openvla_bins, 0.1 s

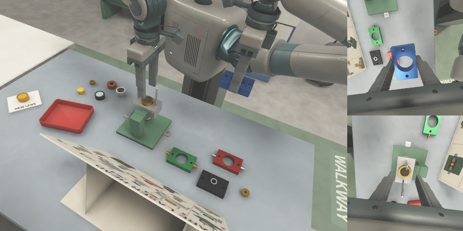R -84 -87 704, -9 67 73, -44 64 -64, 56. L 179 -96 628, -9 68 73, 44 -63 64, 55. Camera 1495, 9 -68 -73

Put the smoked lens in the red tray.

128 133 133 128 128 128 111 128 128 128 128 128 128 91
